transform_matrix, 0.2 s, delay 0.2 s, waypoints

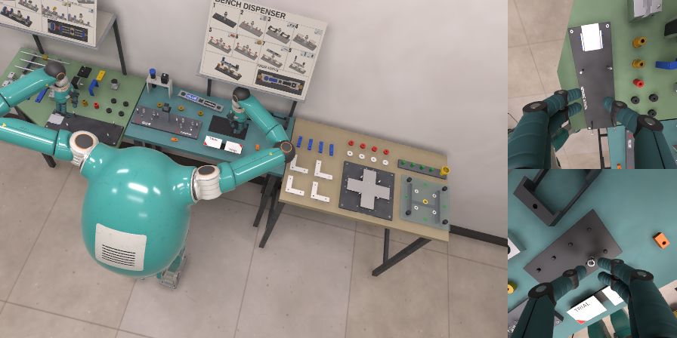R 497 -262 854, -1 1 -100, -56 -83 0, 15, tips 0 -17 146, 12 16 147, -12 15 147. L 314 406 948, 1 0 -100, 98 -18 1, 30, tips 0 24 146, 12 -23 146, -12 -23 146. Base. Camera -600 -367 2462, 49 -1 -87, 21 -97 13
right matrix: 0.827 -0.562 -0.005 0.497 -0.562 -0.827 0.005 -0.262 -0.008 -0.001 -1.000 0.854; gripper: 0.015; thumb: 0.000 -0.017 0.146; index: 0.012 0.016 0.147; middle: -0.012 0.015 0.147
left matrix: 0.183 0.983 0.005 0.314 0.983 -0.183 -0.001 0.406 0.000 0.006 -1.000 0.948; gripper: 0.030; thumb: 0.000 0.024 0.146; index: 0.012 -0.023 0.146; middle: -0.012 -0.023 0.146
base: 0.000 0.000 0.000

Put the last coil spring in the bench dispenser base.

right matrix: 0.826 -0.564 -0.008 0.501 -0.564 -0.826 0.003 -0.259 -0.008 0.002 -1.000 0.830; index: 0.012 0.015 0.147
left matrix: 0.187 0.982 0.006 0.315 0.982 -0.187 0.000 0.406 0.001 0.006 -1.000 0.948
